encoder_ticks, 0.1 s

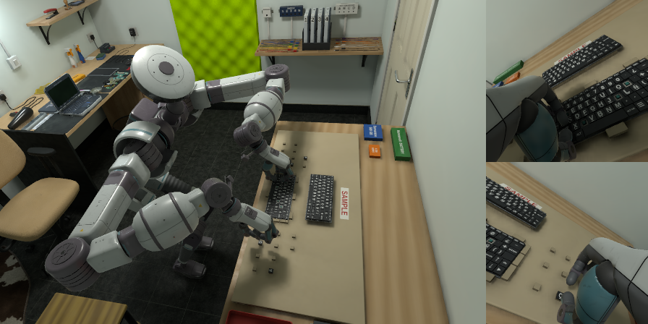R joints 145 91 -99 133 67 -73 52, 594 -420 50, 0 -1 -100, 99 -12 0, 5, tips 24 40 134, 26 76 136, 9 55 92. L joints 131 21 -90 123 59 -98 104, 616 -103 22, -1 0 -100, -100 -6 1, 2, tips 24 -42 133, 27 -72 136, 9 -55 79. Torso joints 269. Camera 780 -1048 964, -24 72 -65, 97 21 -11
3696,3089,916,3560,2809,1222,2635,5,24,40,134,26,76,136,9,55,92,3539,2289,1021,3453,2714,930,3226,2,24,-42,133,27,-72,136,9,-55,79,269

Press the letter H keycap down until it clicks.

3696,3089,916,3560,2809,1222,2635,5,24,40,133,26,77,136,9,54,92,3539,2291,1024,3453,2718,931,3225,5,24,-40,133,26,-75,136,9,-55,79,269
